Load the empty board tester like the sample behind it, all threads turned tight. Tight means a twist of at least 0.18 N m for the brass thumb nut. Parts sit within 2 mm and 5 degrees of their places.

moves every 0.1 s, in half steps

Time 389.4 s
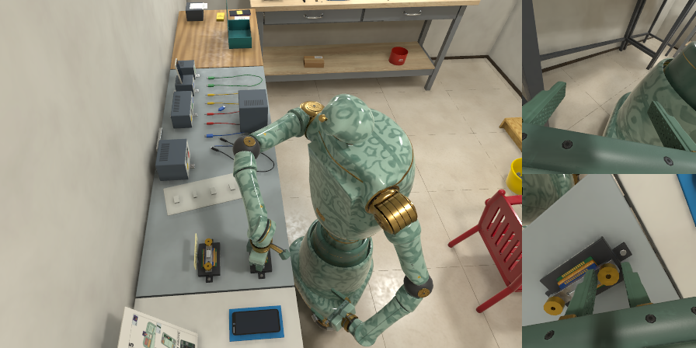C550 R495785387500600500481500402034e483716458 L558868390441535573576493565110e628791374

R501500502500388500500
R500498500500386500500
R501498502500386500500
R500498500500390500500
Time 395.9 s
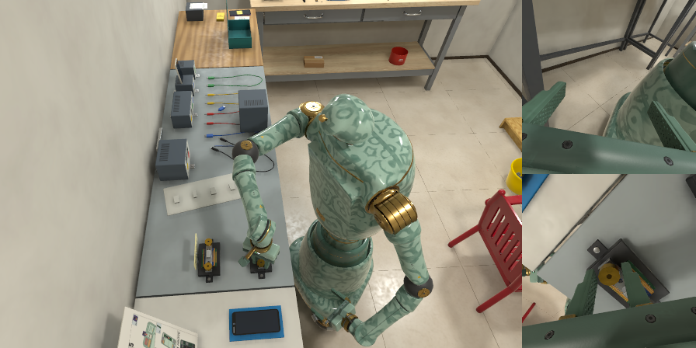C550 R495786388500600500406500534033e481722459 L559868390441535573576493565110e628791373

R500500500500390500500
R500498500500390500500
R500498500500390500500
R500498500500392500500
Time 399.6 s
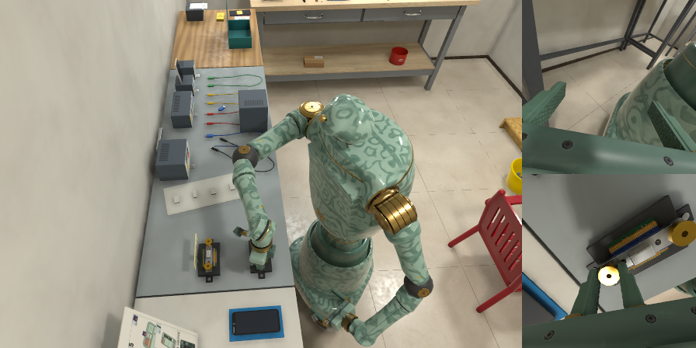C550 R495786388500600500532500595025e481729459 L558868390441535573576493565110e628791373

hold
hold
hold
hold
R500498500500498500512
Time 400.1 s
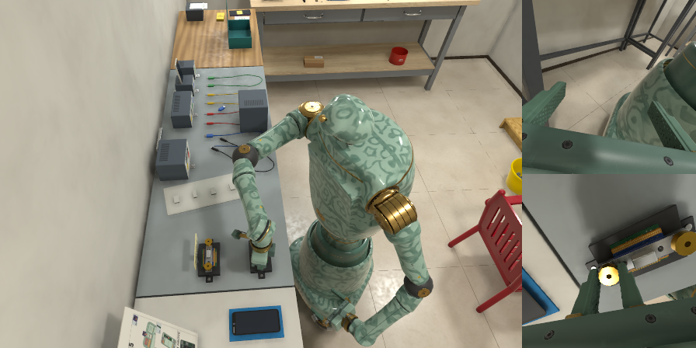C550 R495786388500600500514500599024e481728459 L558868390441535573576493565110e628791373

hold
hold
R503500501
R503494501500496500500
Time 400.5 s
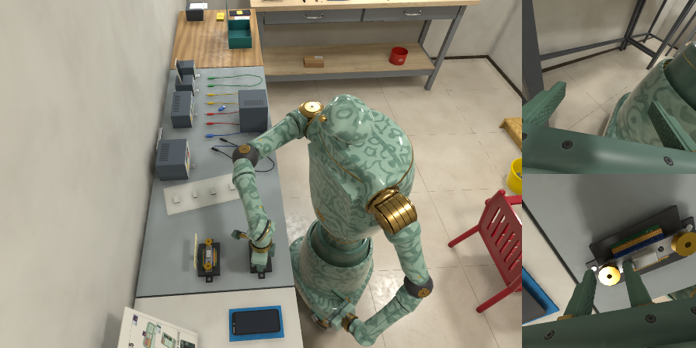C550 R495786387500600500513500599036e481728459 L558868390441535573576493565110e628791373

R501482502500488500500
R500468506500472500500
R499460515500444500500
R499462528500418500500
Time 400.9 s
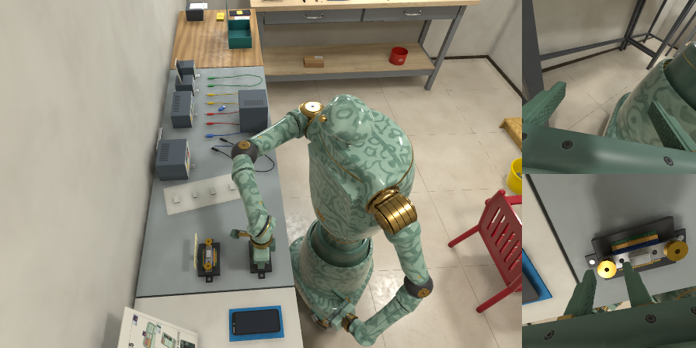C550 R495780389500600500490500600036e480723460 L558868390441535573576493565110e628791373

R496476539498406501500
R496490544500400500500
R497496546500400500500
R497498546500398500500
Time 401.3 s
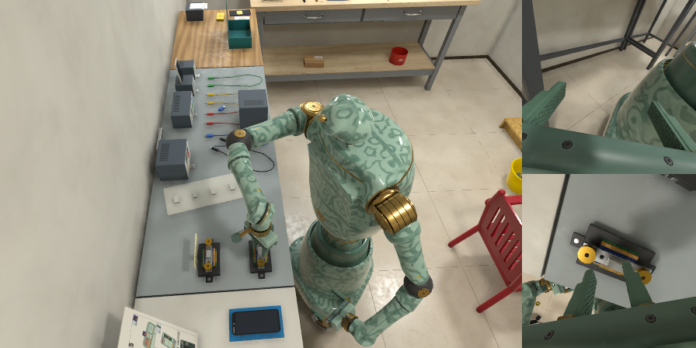C550 R495777397500600499427500569036e475717468 L558868390441535573576493565110e628791373

R497500546500400500500e481488536
R497502546500400500500e483490536
R497510546500400500500e483492537
R497520541501408502500
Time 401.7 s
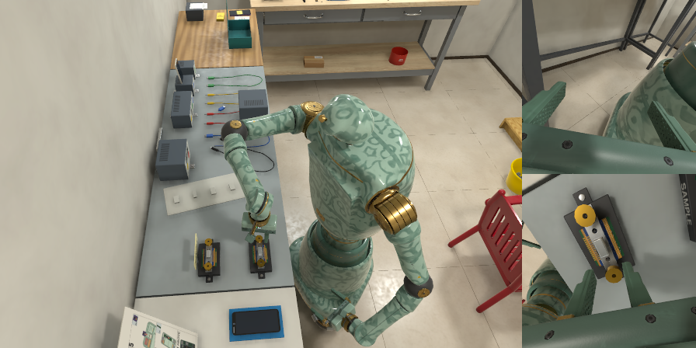C550 R494778407500600499400500501036e471715476 L558868390441535573576493565110e628791373

R499530528502426499500
R498534513502450499500
R499530504500476500500
R501522502
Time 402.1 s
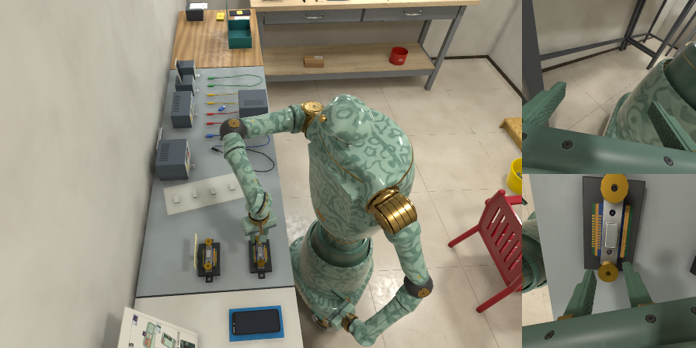C550 R493784411500600500407500463036e470716479 L558868390441535573576493565110e628791373

R503510501500500500500
hold
hold
R500500500
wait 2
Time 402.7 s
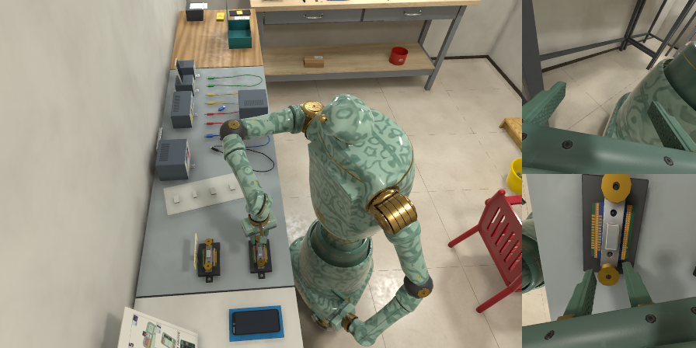C550 R493786411500600500407500463036e470717479 L558868390441535573576493565110e628791374

hold
R502500499
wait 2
R500498500500500500464
hold
R501500502
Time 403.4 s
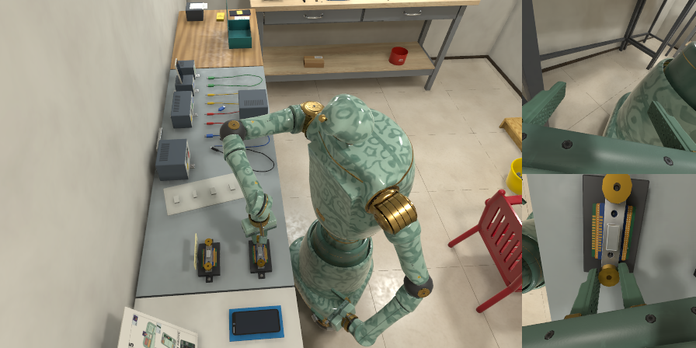C550 R494786411500600500407500463026e470717478 L558868390441535573576493565110e628791373

hold
R501500502500502500500
R501500502500524500500
R501500502500556500500
R501500502500586500500
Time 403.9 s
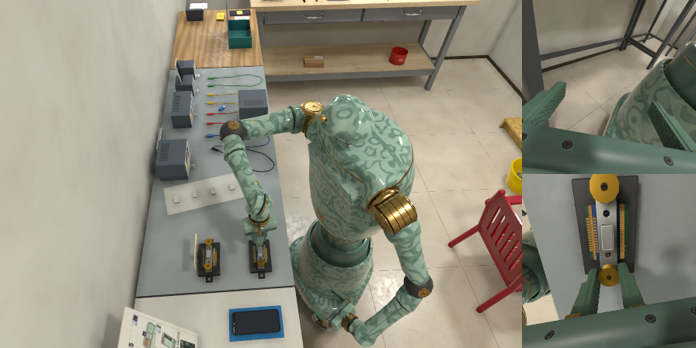C550 R494786411500600500403500474025e470718479 L558868390441535573576493565110e628791373

R501500502500606500500
R501500502500616500500
R501500502500616500500
R501500502500586500500
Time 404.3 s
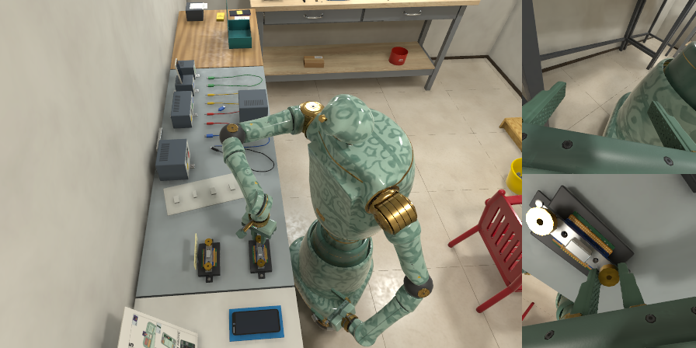C550 R493786411500600500418500558025e469723479 L558868390441535573576493565110e628791373

R501500502500548500500
R501500502500526500500
R501500502500520500500
R501500502500520500500
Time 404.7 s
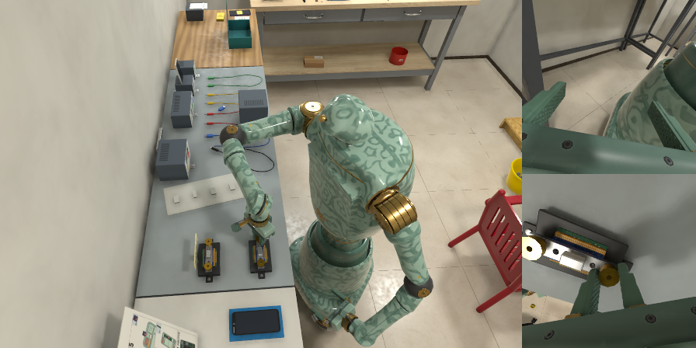C550 R493786411500600500437500578025e469724479 L558868390441535573576493565110e628791373

R501500502500520500500
R501500502500520500500e500514500
R501500502500520500500
R501500502500522500500
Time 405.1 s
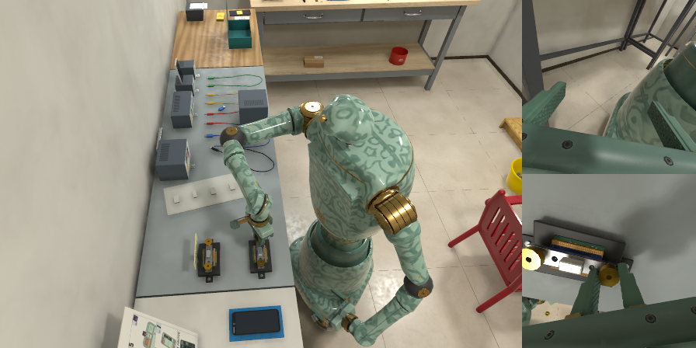C550 R493786411500600500449500586025e469726479 L558868390441535573576493565110e628791373

R501500502500522500500
R503500501500520500500
R502500499500520500500
R502500499500520500500
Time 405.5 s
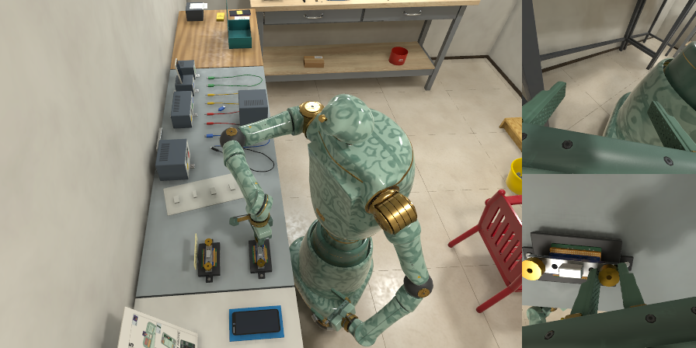C550 R493786411500600500462500593025e469727479 L558868390441535573576493565110e628791373

R501500502500520500500
R501500502500520500500
R501500502500520500500
R502500499500520500500
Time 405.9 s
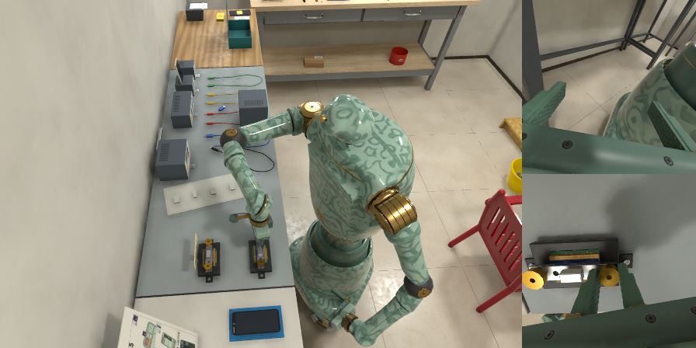C550 R493786411500600500474500597025e469728480 L558868390441535573576493565110e628791373

R502500499500522500500
R502500499500522500500
R502500499500520500500
R502500499500520500500
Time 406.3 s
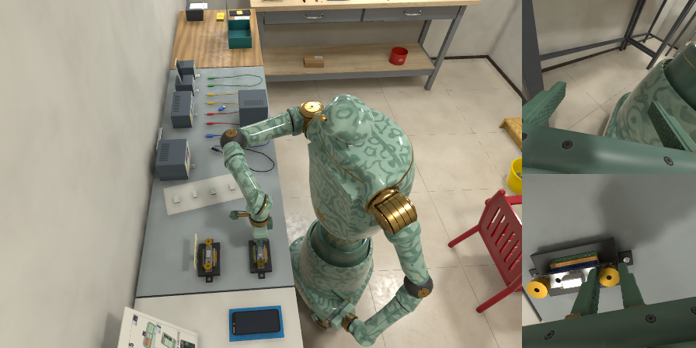C550 R493786411500600500491500600025e469729479 L558868390441535573576493565110e628791373

R502500499500520500500
R502500499499522498500
R502500499499522498500
R500500500500498500500
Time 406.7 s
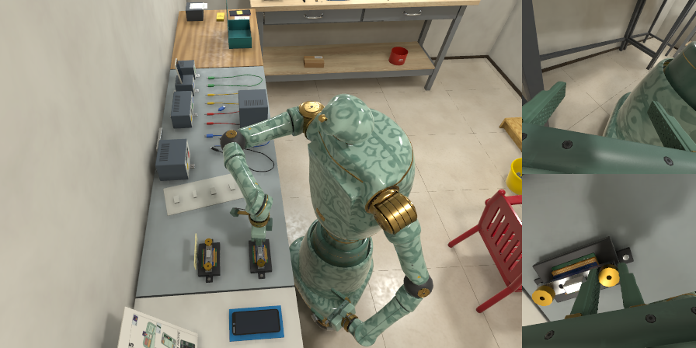C550 R493786411500600500506500600025e469730480 L558868390441535573576493565110e628791374

hold
hold
hold
hold
R500500500500500500511
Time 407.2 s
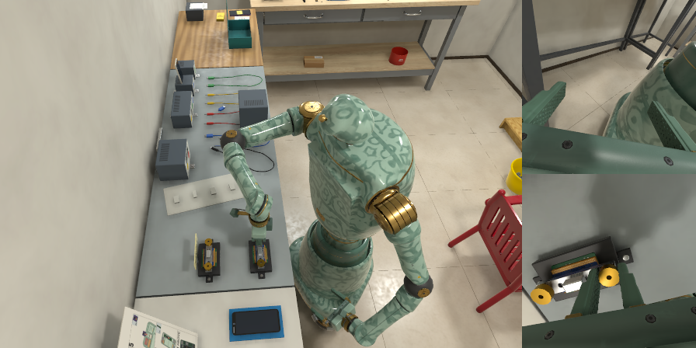C550 R493786411500600500501500600025e469730479 L558868390441535573576493565110e628791373

hold
hold
hold
R503496501
R503482501
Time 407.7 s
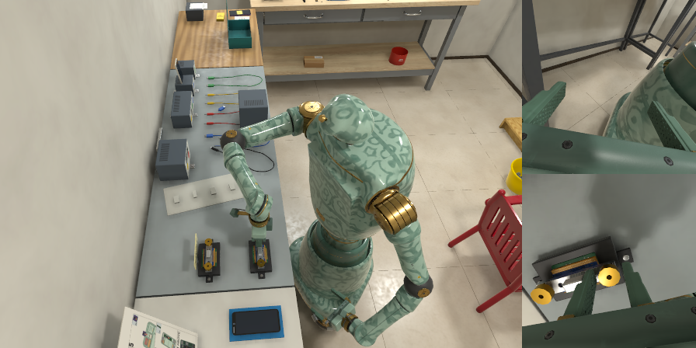C550 R493786411500600500501500600036e469730479 L558868390441535573576493565110e628791373

R501462502
R503434508493500504500
R510412516484500508514
R515402526473500513500
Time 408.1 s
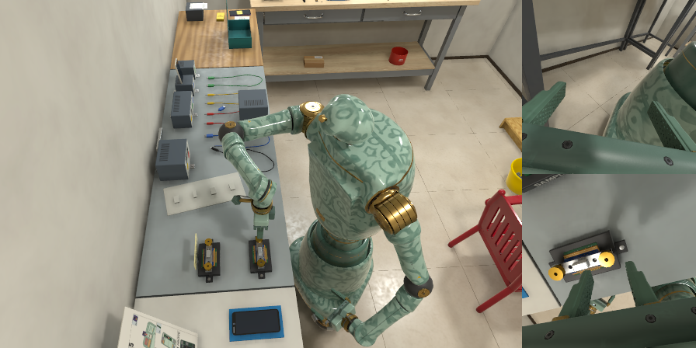C550 R495771413496600492501508600050e468723483 L558868390441535573576493565110e628791373

R519400536466500518500
R521404542464500519500
R522412545467500515500
R520430540478500510500
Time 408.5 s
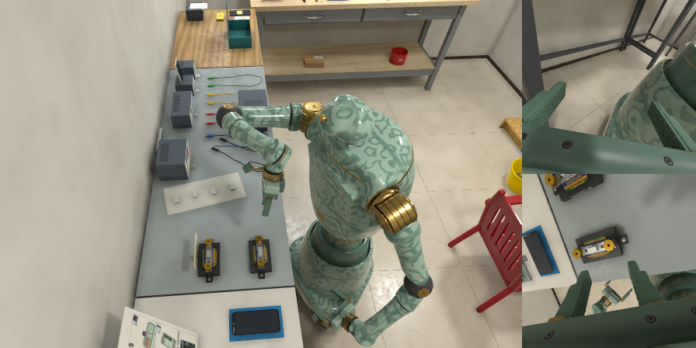C550 R498753421484594470499531595050e465715495 L558868390441535573576493565110e628791374

R517448530489500506500
R510472516
hold
hold
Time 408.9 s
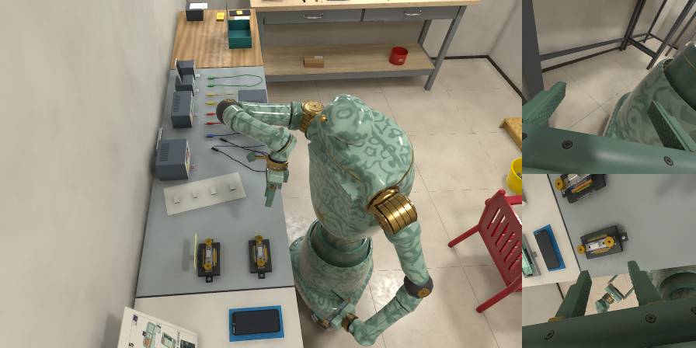C550 R501746425482592465498535594050e466711499 L558868390441535573576493565110e628791374

hold
hold
hold
hold
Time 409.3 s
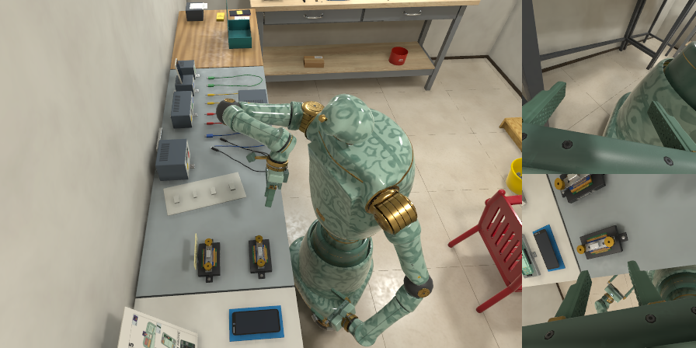C550 R501746425482592465498535594050e466711499 L558868390441535573576493565110e628791373

hold
hold
hold
hold
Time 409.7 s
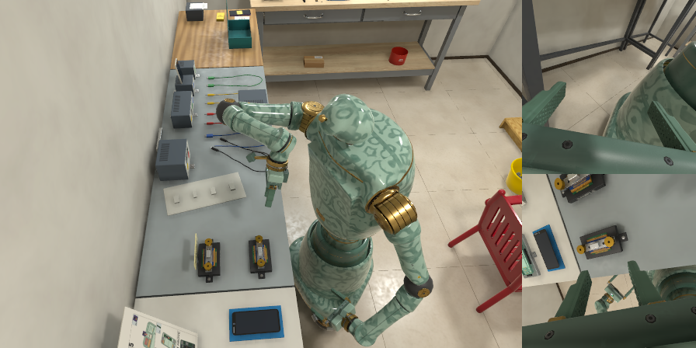C550 R501746425482592465498535594050e466711499 L558868390441535573576493565110e628791373

done
